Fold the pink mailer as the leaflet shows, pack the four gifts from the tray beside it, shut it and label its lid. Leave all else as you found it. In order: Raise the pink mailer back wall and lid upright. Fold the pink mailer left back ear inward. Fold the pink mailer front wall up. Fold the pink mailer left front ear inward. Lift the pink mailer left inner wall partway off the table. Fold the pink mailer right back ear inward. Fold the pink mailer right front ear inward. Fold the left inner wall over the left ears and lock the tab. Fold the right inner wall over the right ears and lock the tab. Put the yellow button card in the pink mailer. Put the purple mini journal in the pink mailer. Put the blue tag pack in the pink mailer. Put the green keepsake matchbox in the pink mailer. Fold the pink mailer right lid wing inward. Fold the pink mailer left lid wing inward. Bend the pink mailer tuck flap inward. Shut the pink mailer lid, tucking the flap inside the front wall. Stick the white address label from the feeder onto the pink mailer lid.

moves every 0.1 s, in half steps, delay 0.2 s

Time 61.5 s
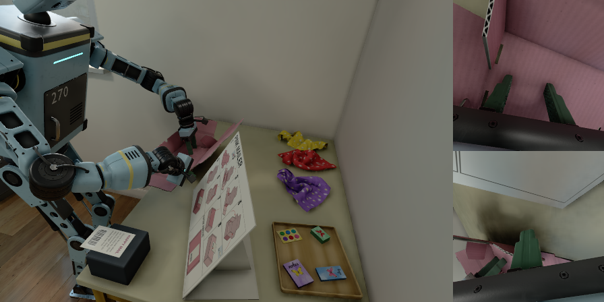C530 R476657464537573557469568434000e399604382 L471659519522597496479500402050e410598581

R471476527495496493500
R477482534496498491500
R482490541496500491500 L492532501499498504500
R492494545496504491500
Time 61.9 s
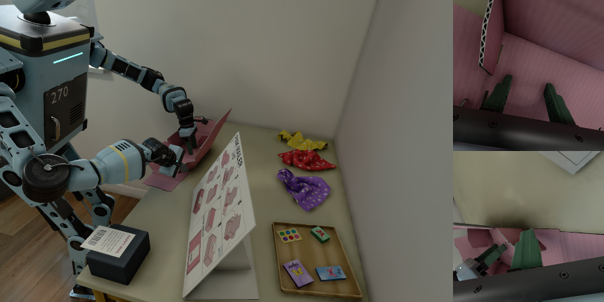C530 R469652469539573556474567431000e398603381 L471659519522597496479500402050e410597581

R502498545495508493500
R510502547495506495500
R518508544492506497500
R525516539490504498500
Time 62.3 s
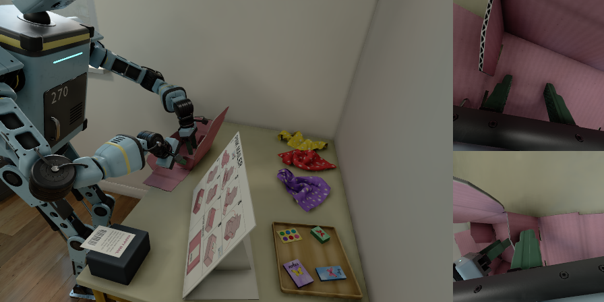C530 R467650479545572552476566429000e399607389 L471659519522597496479500402050e410597581

R530522534488502500500
R534528527483502503500
R533528520483502505500
R520520512489500504500e520486532
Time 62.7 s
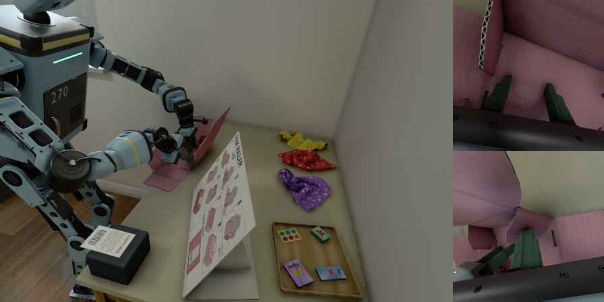C530 R472654487548576545474560425000e404608400 L471659519522597496479500402050e410597581

R509508504495500503500
R504502499
hold
hold
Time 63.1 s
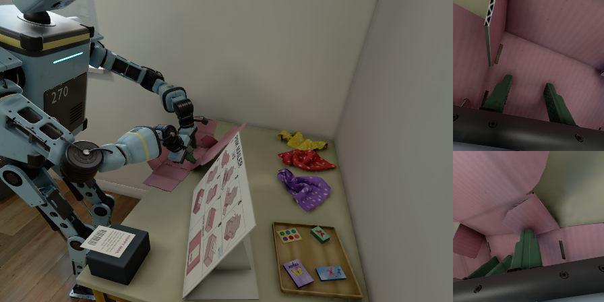C530 R475657489546580539472554421000e407606405 L471659519522597496479500402050e410597581

hold
R504502499
R506502499
hold
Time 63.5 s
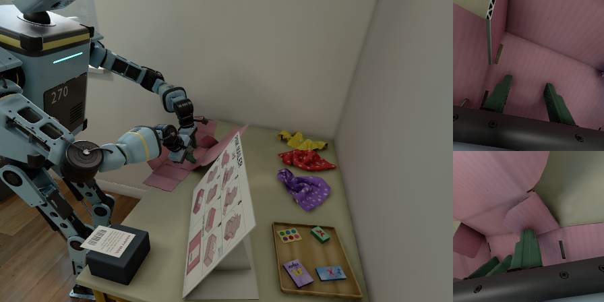C530 R475656489546580539473554421000e407606405 L471659519522597496479500402050e410597581

hold
hold
R483466483
R458432466
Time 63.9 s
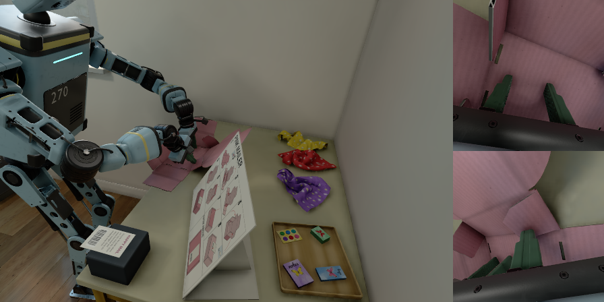C530 R476656489546580539472554421000e407606405 L471659519522597496479500402050e410597581

R436430462495498503500
R418448473490496510500e497482453
R399466483485496516500e500484469
R388484489482494519500e499492486
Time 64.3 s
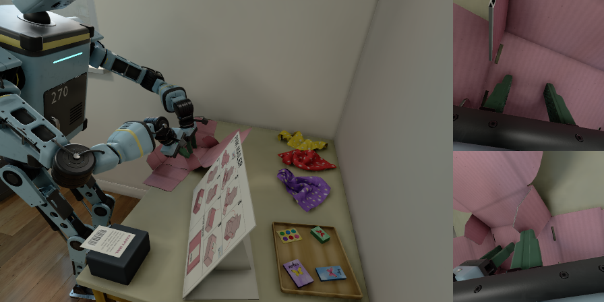C530 R465644483544582538472552419000e406603393 L471659519522597496479500402050e410597581

R382498499485494517500e495506495
R383514505488496512500e489518502
R384528513e480532509
R395536519498502502500e473540515
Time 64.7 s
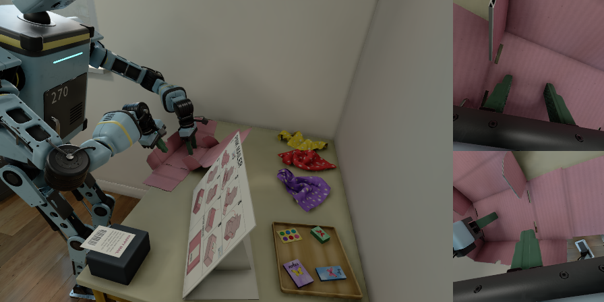C530 R440641481533590530470540413000e404603391 L471659519522597496479500402050e410598581

R430546516495508485500e472544521
R472552507492516466500e471544525
R509552498490520455500e473540525
R528548491488520453500e478534529
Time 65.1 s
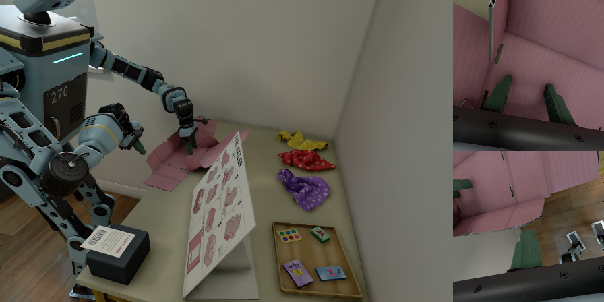C530 R422649484541588524470538413000e398612395 L471659519522597496479500402050e410597581

R541532485487518461500e490518523
R548516482489512473500
R548498480492506488500
R544488484496500501500
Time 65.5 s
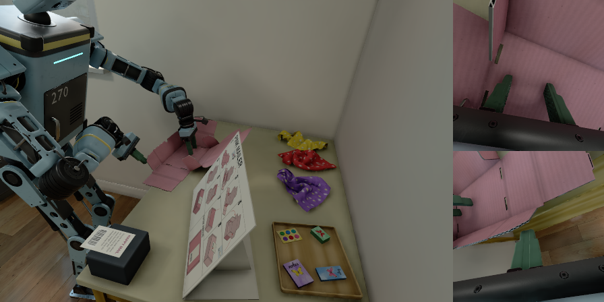C530 R428657482568572510470540413000e396617400 L471659519522597496479500402050e410597581

R547482490506496509500
R547484499514492513500e516472468
R545484510519490518500e520468471
R541484520520486522500
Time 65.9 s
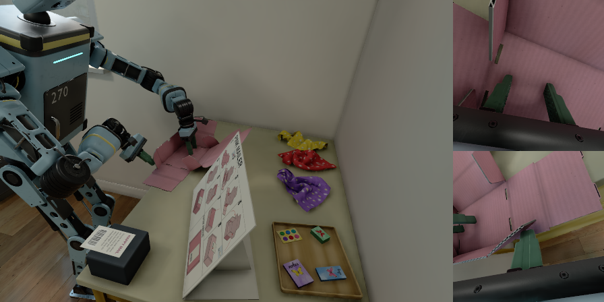C530 R437655479567573511470540414000e398612396 L471659519522597496479500402050e410598581

R537484531520484524500
R530488538516486525500
R520494546510488522500
R511498551503490519500
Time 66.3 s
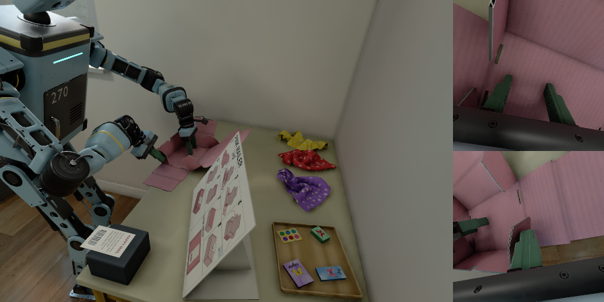C530 R445651484553580528471547417000e403607394 L471659519522597496479500402050e410597581

R501506551497492516500e525490549
R493510548494496511500e523492553
R484518542488498508500
R479522535487498506500
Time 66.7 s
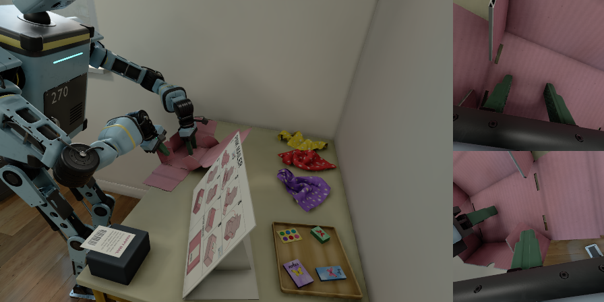C530 R446651494539586532471544415000e408604404 L471659519522597496479500402050e410598581

R488514520
hold
hold
R484462489
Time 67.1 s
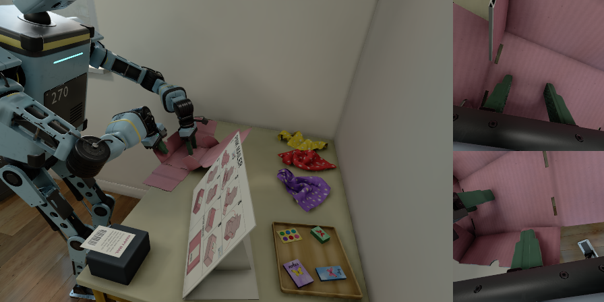C530 R443654500537589526470538412000e409605411 L471659519522597496479500402050e411598581

R469422478500500502510
R475418473498492502508e518466471
R487438473493480503516e519460473
R508468479489462502500e519458475
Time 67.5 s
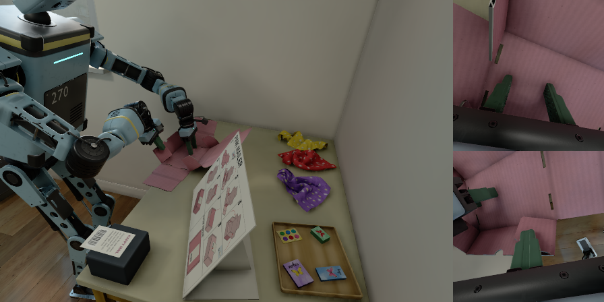C530 R438643498536590526471538412009e411601406 L471659519522597496479500402050e410598581

R524490482485448503528
R532502483483444503500
R533502486483442503517
R531504485483440503500
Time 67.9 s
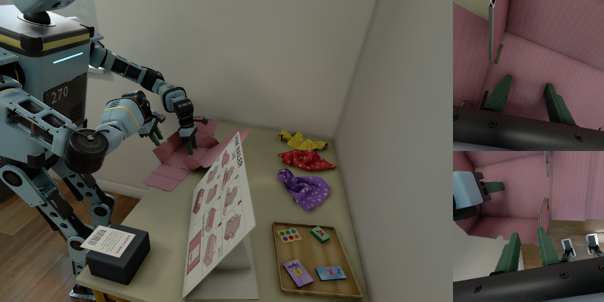C530 R440637493526593528499529404036e415592402 L471659519522597496479500402050e410598581

R532504483483442503516
R532504483483442505500
R531504485483440505516
R531504485483440503500
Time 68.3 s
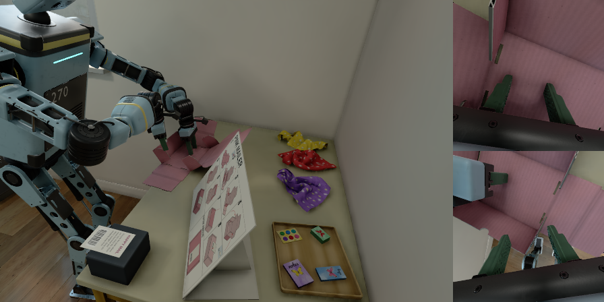C530 R446638489512596524539517410066e418586403 L471659519522597496479500402050e410598581

R532504483483440503516
R532502483483442503500
R531504485483442503515
R529506485484444501500e512474535
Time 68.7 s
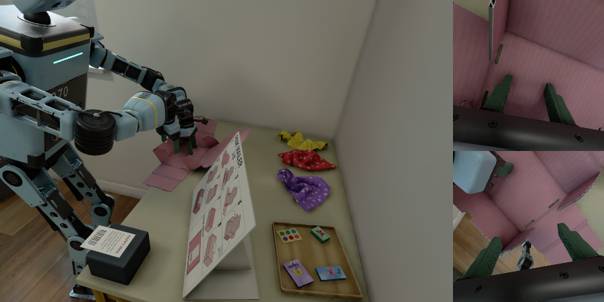C530 R453638486500599514575509434095e421581409 L471659519522597496479500402050e410598581

R527510487486450501500
R518520493492470501500
R506528499
R491520502500498502500
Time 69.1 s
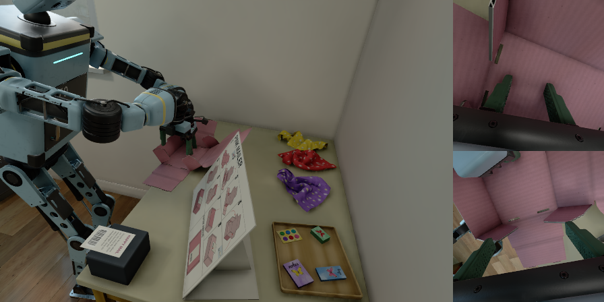C530 R458639483495600502594505466109e423577416 L471659519522597496479500402050e410598581

R481514505
R483516505498500498500
R489520504497500493500
R493520503499500496500
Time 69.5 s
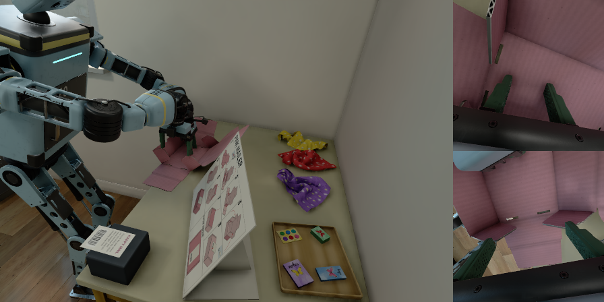C530 R456641484497600501595504468109e422578416 L471659519522597496479500402050e410598581

R498522500498502498494
R503522496
R505522497500500500483
R507526497498500498500
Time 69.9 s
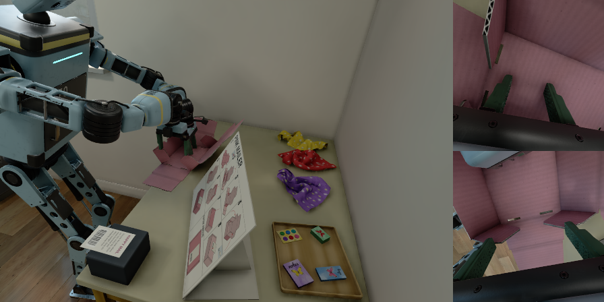C530 R455642484502600499595497468102e422578416 L471659519522597496479500402050e410598581

R507526495497500495474 L492524501499500506500
R507530497496502489500 L500482502499510506500e507482507
R505532495493502482473 L507430505497518504483
R503534496489500472500 L521386516482514499500
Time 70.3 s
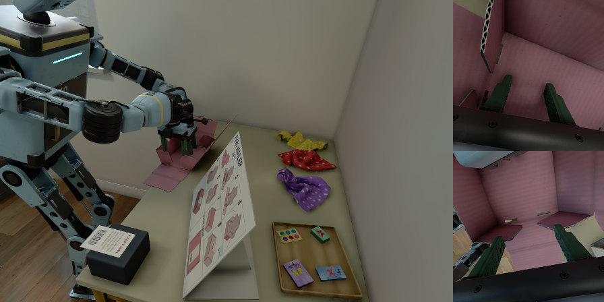C530 R456644484505600498595494468062e422579415 L471659519521598495478500403050e411596582

R503532496488500463490 L520388534467508500471
R498532498492500476500 L522410559463502501500
R500530498 L526434578467500502494
R501532496498502500500 L529460595473498503500
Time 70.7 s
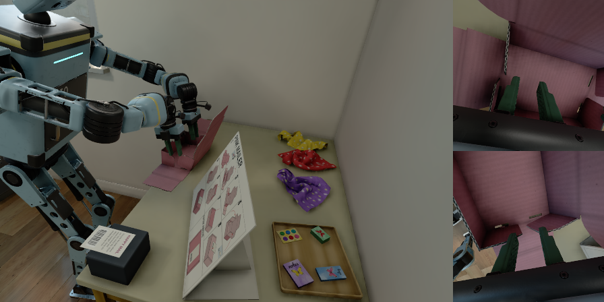C530 R457645484527596492591472470032e422578416 L473637524520596479469486406021e408588594

L533474606477498504495e467480547
L532482614479500504500e475480538
L530486611479500504497
L528502601477498506500
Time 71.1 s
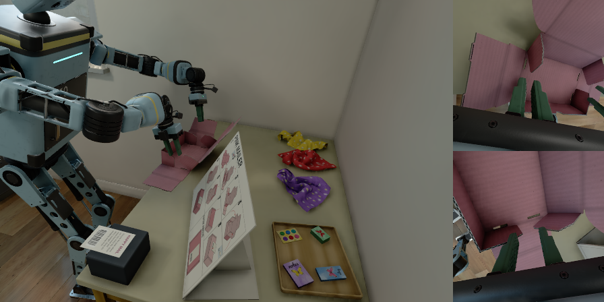C530 R457646484528596491591471470032e422579416 L479628545517590461470467411010e401583604

L524522582474498507495
L513556553470500509500
L503582525468500510500
L496576487478500508500
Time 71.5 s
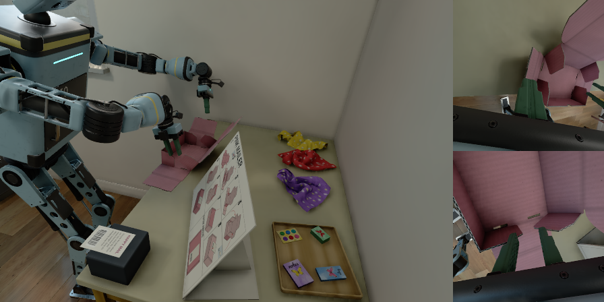C530 R457646484527596491591471470032e422579416 L485630565513582444473449418000e401585604

L494546458
L495522460
hold
hold
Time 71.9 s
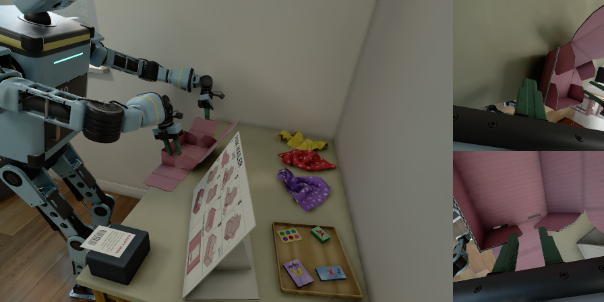C530 R457646484527596491591471470032e422579416 L483642561509574434474438426000e401592599

hold
R505526495497502493505e499504504
R509522494496502489514
R509520494495502485500
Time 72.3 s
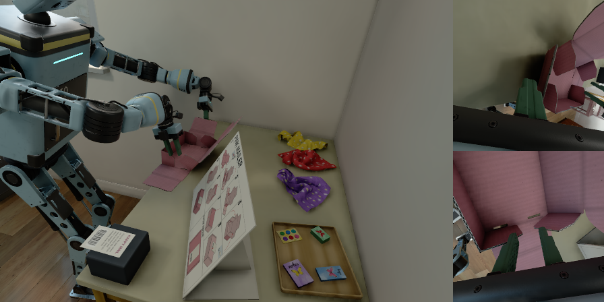C530 R457646484528596491591471470032e422578416 L483642560510575434475438426000e401592599

R505520495496502487512
R509520494
R507524493500502500513
R512526492502504509500
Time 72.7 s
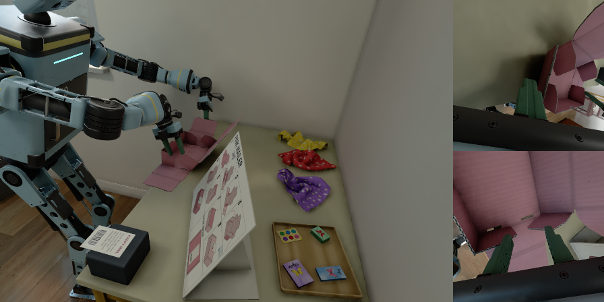C530 R459644483535593488588463470054e423577416 L483642560510575434475438426000e401592599

R507530493505504515508
R509532494507502518500
R505534495505502517500
R503532496502502511500
